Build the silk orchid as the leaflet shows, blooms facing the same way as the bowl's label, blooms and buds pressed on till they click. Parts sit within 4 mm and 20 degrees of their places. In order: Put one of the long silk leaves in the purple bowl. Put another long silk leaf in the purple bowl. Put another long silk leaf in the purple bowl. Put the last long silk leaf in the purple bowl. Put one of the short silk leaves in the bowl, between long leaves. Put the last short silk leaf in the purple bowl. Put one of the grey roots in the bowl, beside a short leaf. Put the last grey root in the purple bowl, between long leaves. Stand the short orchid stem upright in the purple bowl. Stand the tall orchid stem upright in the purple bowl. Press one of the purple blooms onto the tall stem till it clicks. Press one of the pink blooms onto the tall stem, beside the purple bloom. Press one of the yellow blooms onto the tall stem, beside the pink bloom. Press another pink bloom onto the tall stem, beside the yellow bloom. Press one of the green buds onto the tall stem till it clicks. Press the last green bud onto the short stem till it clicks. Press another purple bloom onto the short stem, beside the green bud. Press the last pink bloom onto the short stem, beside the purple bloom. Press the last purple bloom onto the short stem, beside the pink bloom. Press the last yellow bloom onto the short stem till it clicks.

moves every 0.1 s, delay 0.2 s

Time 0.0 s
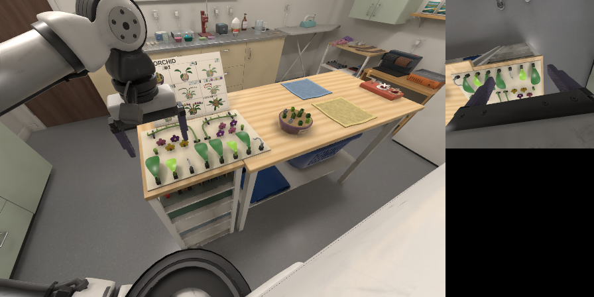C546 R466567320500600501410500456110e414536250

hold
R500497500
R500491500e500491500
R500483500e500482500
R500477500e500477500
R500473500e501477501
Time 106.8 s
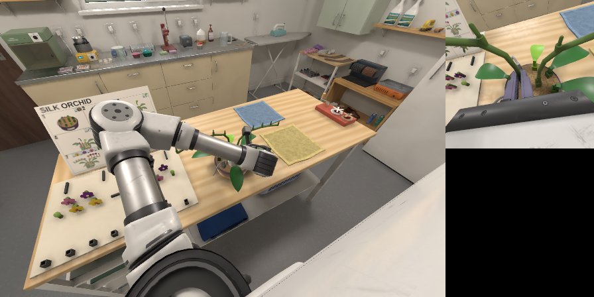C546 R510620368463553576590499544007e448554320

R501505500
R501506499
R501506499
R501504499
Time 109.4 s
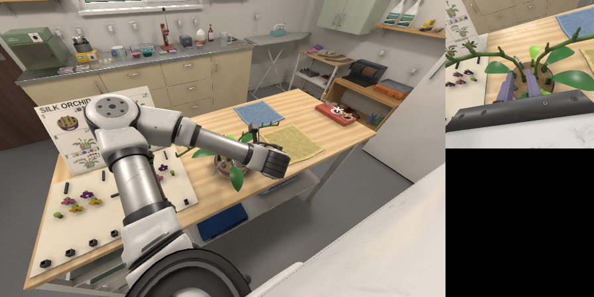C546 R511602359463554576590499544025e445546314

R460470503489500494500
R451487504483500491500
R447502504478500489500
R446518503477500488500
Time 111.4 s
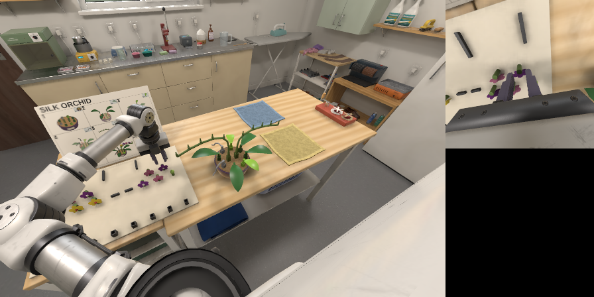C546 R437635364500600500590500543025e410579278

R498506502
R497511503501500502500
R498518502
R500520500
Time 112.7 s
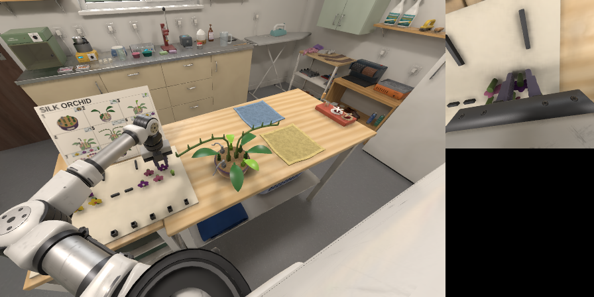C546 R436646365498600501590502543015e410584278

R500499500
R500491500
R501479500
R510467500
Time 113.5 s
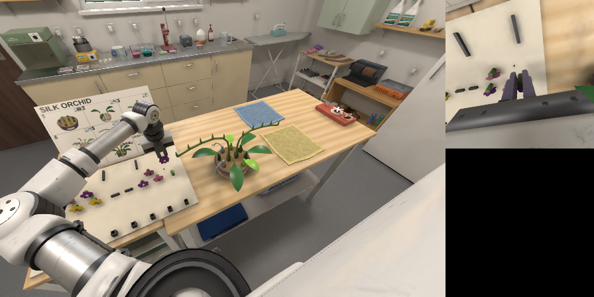C546 R447625365498600501590501543012e411575281

R549453500e513480523
R549454501499500499500e516478525
R549455501e519462521
R549454501500499499500e521458518
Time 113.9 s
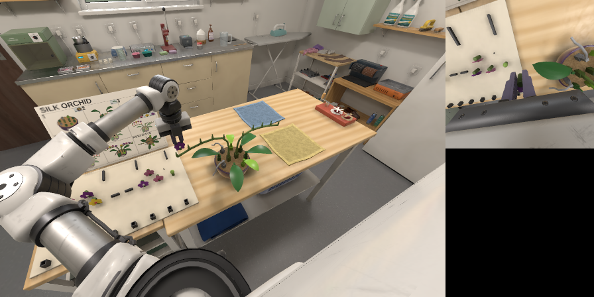C546 R469605365499600501590500543012e417565290

R548454500e523466519
R542463501500500499500
R535473501500500499500
R535486501
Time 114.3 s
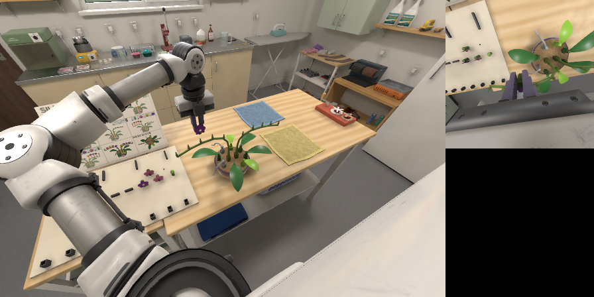C546 R486589365500600502590499544012e427550299

R539497501501500499500
R534508501
R522513500
R509511500
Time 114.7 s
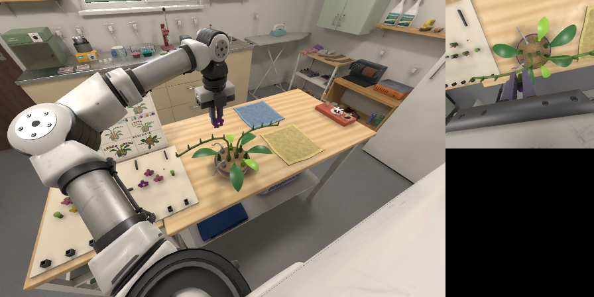C546 R502586366501600502590498544012e434547305

R503505500
hold
hold
hold
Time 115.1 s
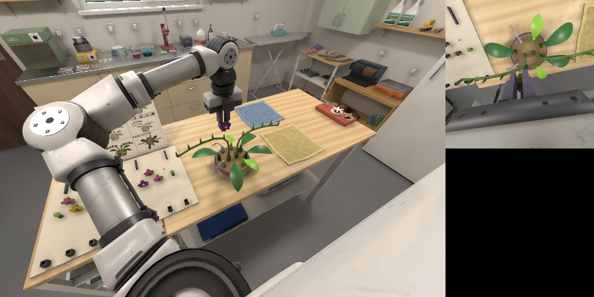C546 R504589366501600503590498544012e435548307

R499502500
R499504500
R499505500
R499506500499501500500
R500506500
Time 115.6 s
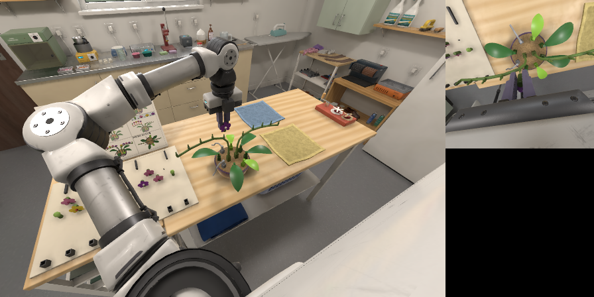C546 R504590366501600503590498544012e435548307

R500506500
R500505500
R500505500
R500505500
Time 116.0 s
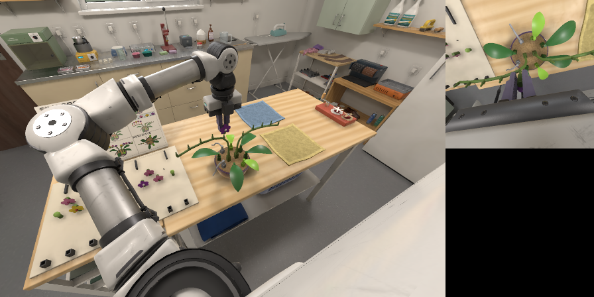C546 R504593365501600502590498543012e434549307

R500505500
R500505500
R500505500
R500505500
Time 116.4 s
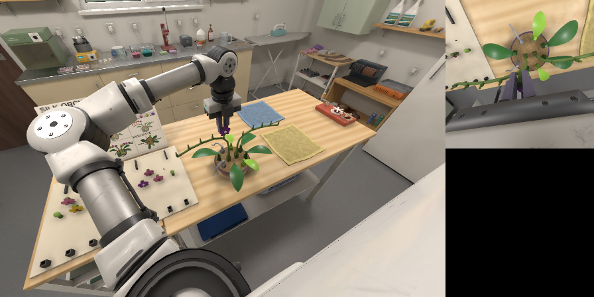C546 R504595366501600502590498543012e434550307

R500505500
R500504500
R500503500
hold
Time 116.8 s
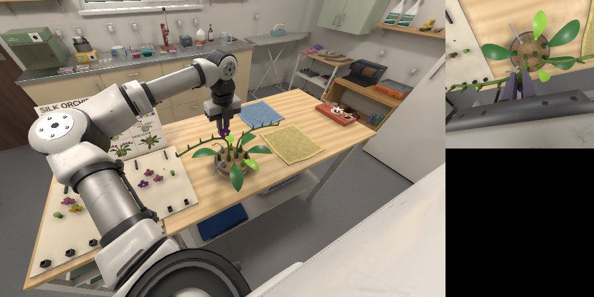C545 R504597366501600502590498543012e434551307

R500500500
hold
R500500500500500500500
hold
hold
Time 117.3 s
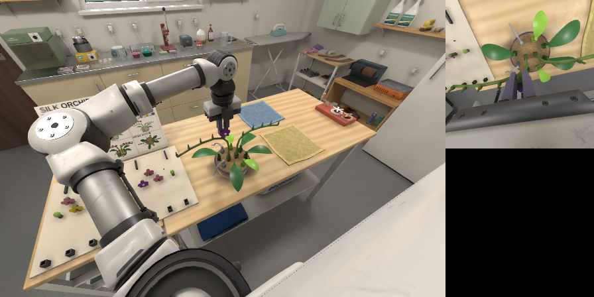C546 R504597366501600502590498543012e434551307

hold
R500500500500500500513
hold
hold
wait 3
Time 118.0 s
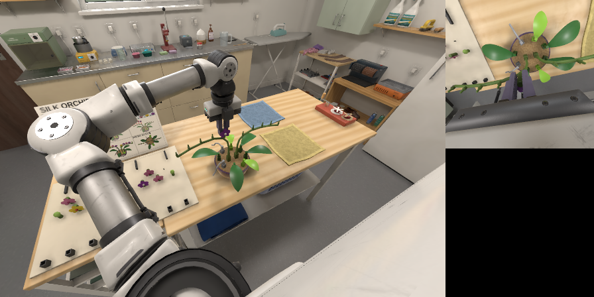C546 R504597366501600502590498543025e434551307

hold
R500491500
R500477500
R495471499
R487474497
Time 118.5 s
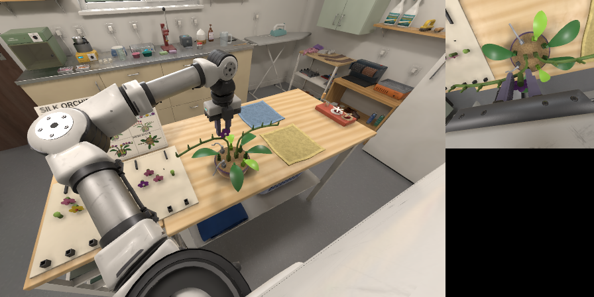C546 R504594366501600502590498543025e434549307

R472487494
R457503491
R448517489499500501500
R446527488
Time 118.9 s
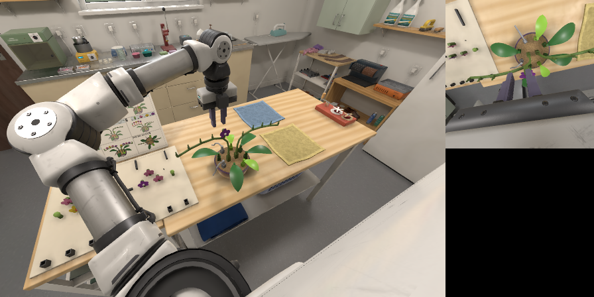C546 R495586364501600502590498543025e428547299

R448534488
R450539489e475527470
R452541489
R452542489499500501500
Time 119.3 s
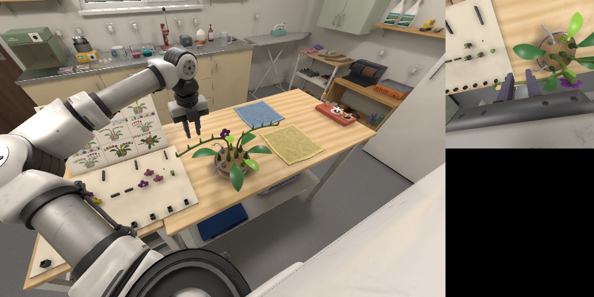C546 R469601359500600501590499543025e416557286

R452541490
R453541490
R455540490500499501500
R458539491
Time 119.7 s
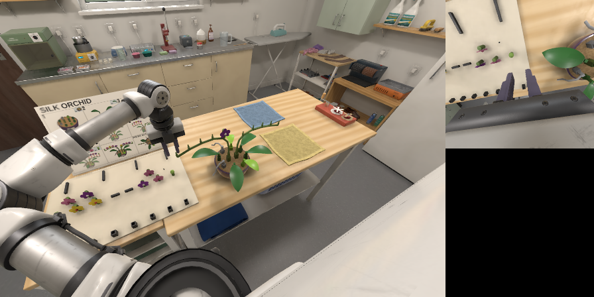C546 R451617355499600500590500543025e409567273

R469533493
R483525496
R494515499
R499506500
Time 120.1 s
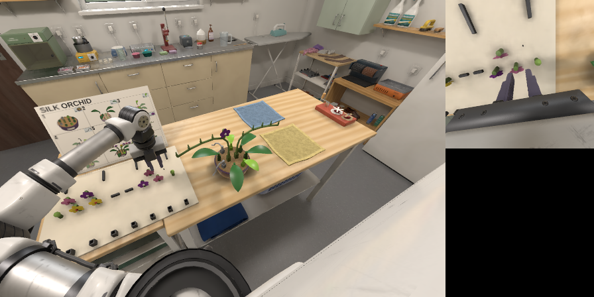C546 R435632351499600500590501544025e406574265

hold
R500500500
hold
R499503500
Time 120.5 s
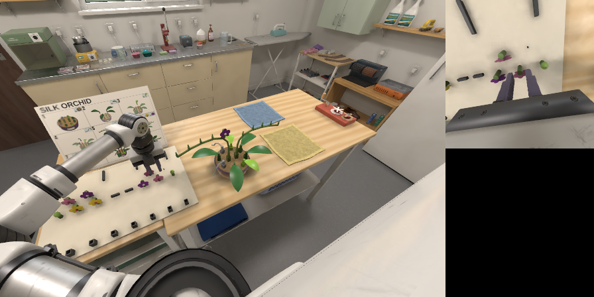C546 R435635351498600500590501544025e406575265

R499507500501501500500
R499514500
R499520500
R500521500
R501518500
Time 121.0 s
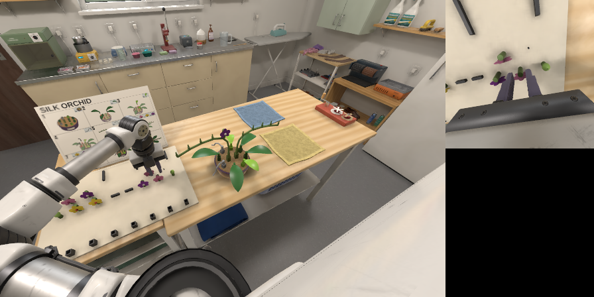C546 R434639351498600501590501543025e406578265

R500512500
hold
hold
R500499500500500500475
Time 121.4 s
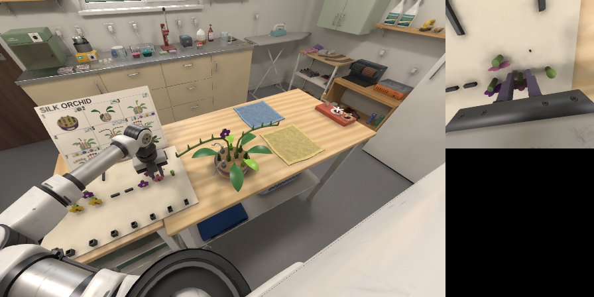C546 R434646351498600501590501543025e406580265

hold
R500500500
hold
hold
hold
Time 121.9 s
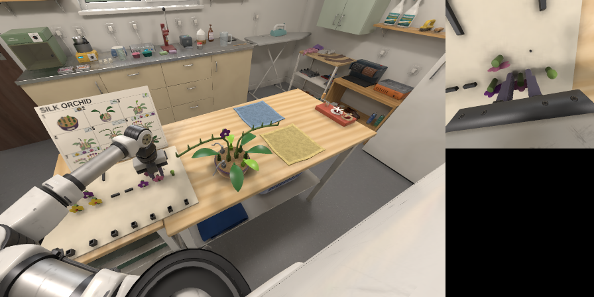C546 R434646351498600501590501543014e406580265

hold
R500493500e500499500
R500481500e500495500
R507468501
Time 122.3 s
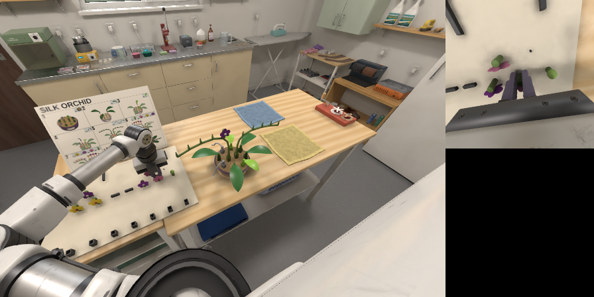C546 R434645351498600501590501543012e406580265

R518457503
R529450505
R537447506
R540447506
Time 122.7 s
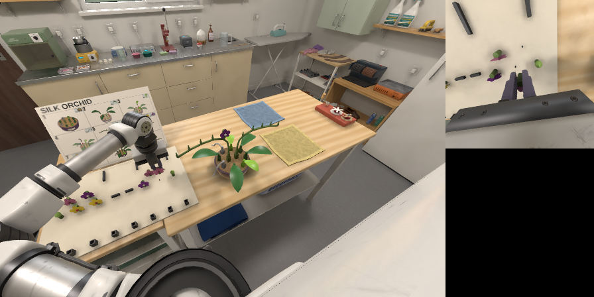C546 R443625353498600501590501543012e407572268

R541447507500500499500
R541447507
R542447507500500499500
R546451508500500499500
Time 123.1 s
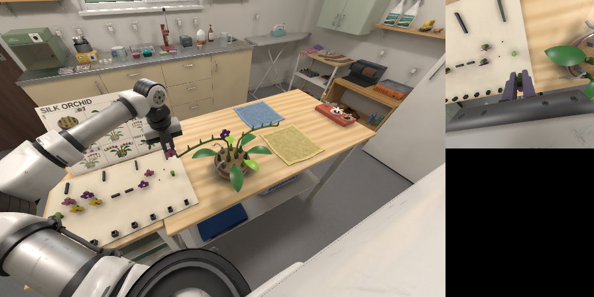C546 R461602355499600502590500543012e412559278

R550457508500500498500
R553467509e525481531
R553478509e527486532
R543491507
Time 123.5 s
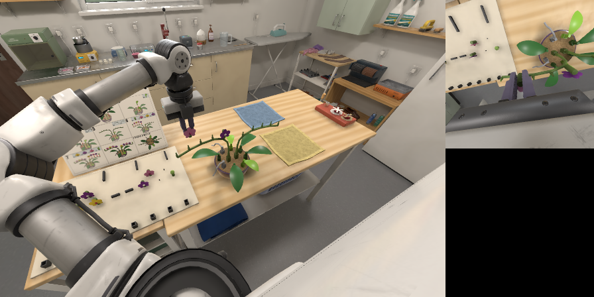C546 R480586358501600502590498543012e422548291

R527503504
R512507502501499499500
hold
hold
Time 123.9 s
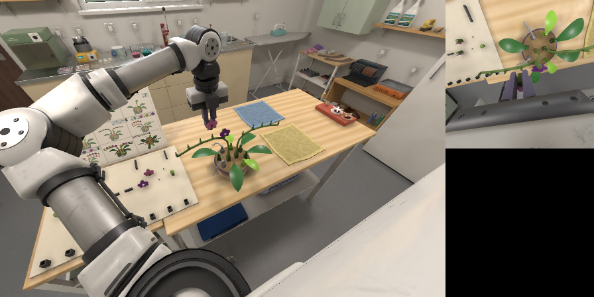C546 R494584360502600502590498544012e428545298

R500500500
hold
R500502500
R500504501
R500505501
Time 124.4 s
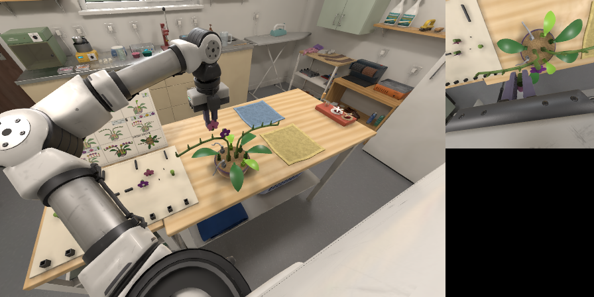C546 R494585360502600503590497544012e428546298

R499505500499501500500
R499505500
R500505500
R500505500
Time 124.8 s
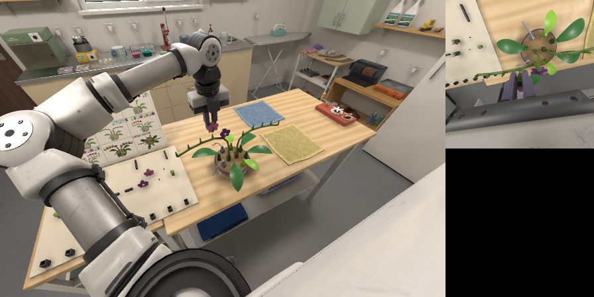C546 R494587361502600502590498543012e428547298

R500505500
R500505500
R500505501
R500505501
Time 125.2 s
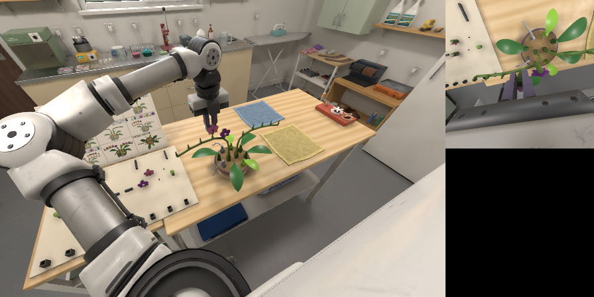C546 R494589360502600502590498543012e428548299

R500505500
R500505500
R500505500
R500505500
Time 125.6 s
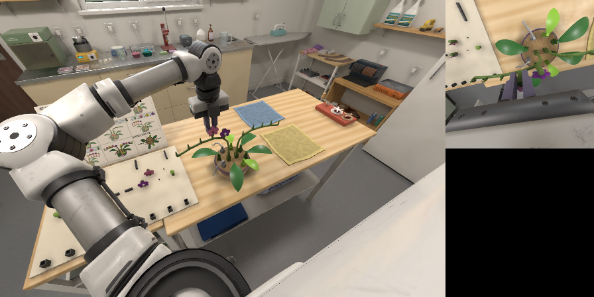C546 R494591361502600502590498543012e427549299

R500505500
R500505500
R500500500
hold
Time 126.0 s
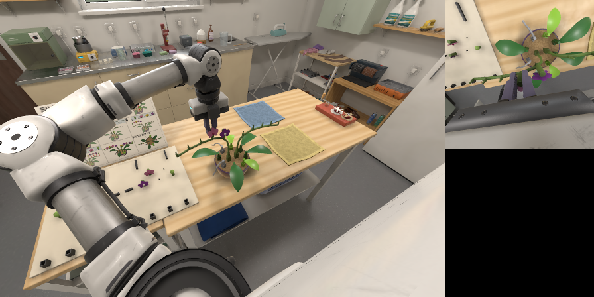C545 R493592361502600502590498543012e427549299

hold
hold
hold
hold
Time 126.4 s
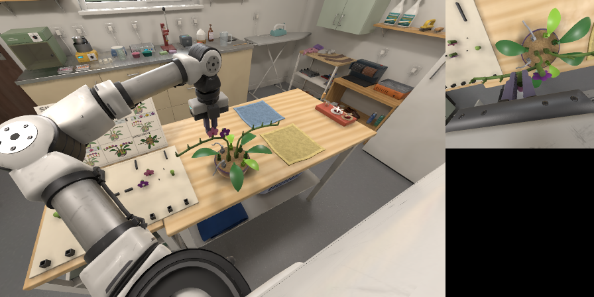C546 R493592361501600502590498543012e427549299

R501500500500500500513
hold
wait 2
R500499500
R500487500
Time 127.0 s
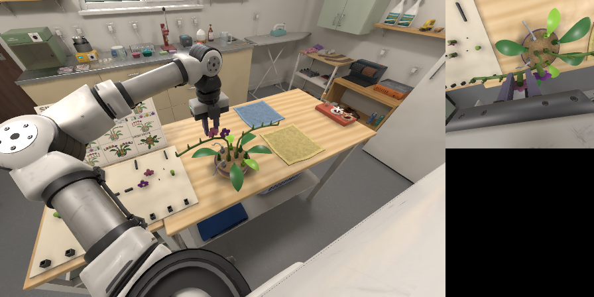C546 R494592361501600502590498543025e427549299

R499473500
R494469498
R487473495
R472488491
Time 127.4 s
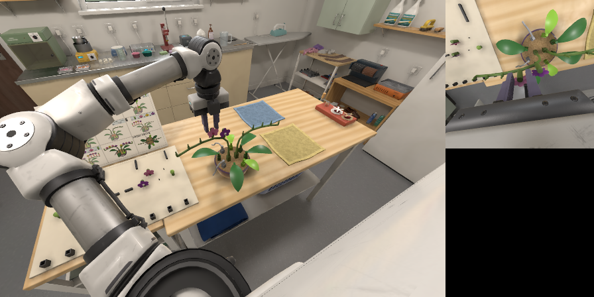C546 R493585361502600502590498543025e428545298

R459505487
R450519484499500500500
R446525483
R444527482
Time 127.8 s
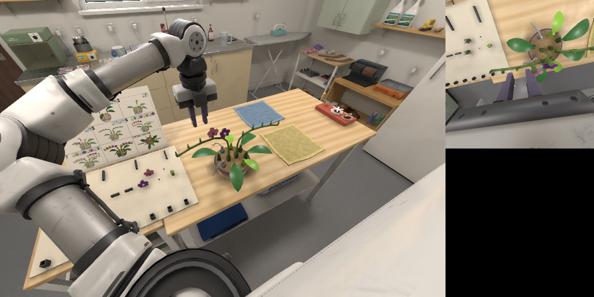C546 R477583355502600502590498543025e420547286

R445527482e479512456
R445528482e484508456
R444528482
R444528482499500501500
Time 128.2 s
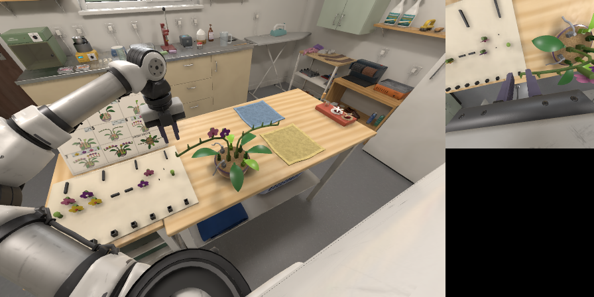C546 R452595348501600501590498543025e410553268

R444527482
R445527482
R445528482500500501500
R444528483
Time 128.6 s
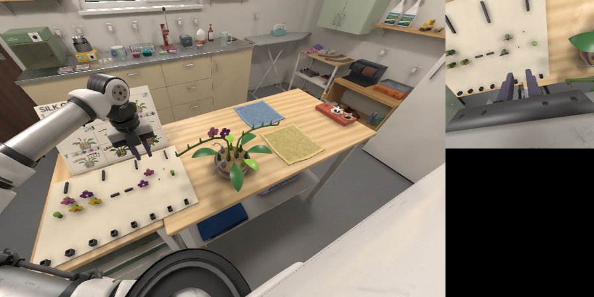C546 R431606341501600500590499543025e406561253

R444528483
R445527482
R445527482
R448527484500500501500
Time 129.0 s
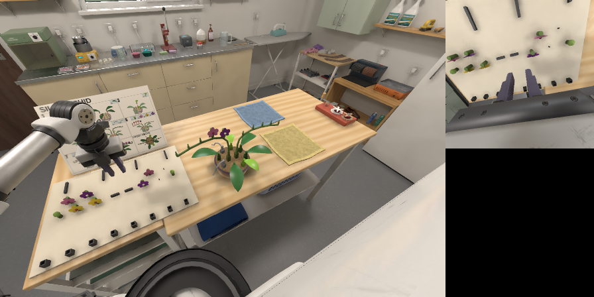C546 R403619333500600500590500543025e404568242

R453527485
R468524490
R483519495
R495511499
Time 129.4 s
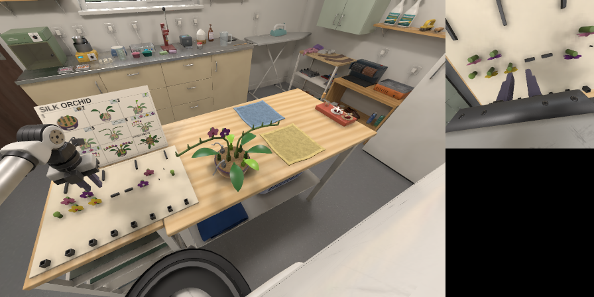C546 R385630327500600500590500543025e404574238

R499504500
hold
hold
R500504500501499501500
